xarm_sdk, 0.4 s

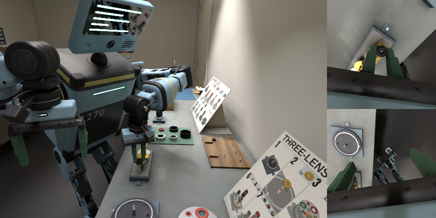R 420 -369 268, 0 0 -100, -60 -80 0, 110. L 397 -79 92, 1 -1 -100, -57 -82 0, 20. Base. Camera 836 -526 514, -56 76 -34, 81 59 1
right.set_servo_cartesian([420.3, -368.8, 267.9, -179.9, 0.2, -37.1])
right.set_gripper_position(850)
left.set_servo_cartesian([397.4, -79.4, 92.3, 179.8, -0.5, -34.9])
left.set_gripper_position(154)
base.move(0.0, 0.0, 0.0)

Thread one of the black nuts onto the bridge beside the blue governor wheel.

right.set_servo_cartesian([420.5, -368.6, 268.6, -179.9, 0.1, -37.1])
left.set_servo_cartesian([397.8, -77.7, 90.2, 180.4, 0.0, -86.5])
left.set_gripper_position(0)
base.move(0.1, -0.1, 0.0)
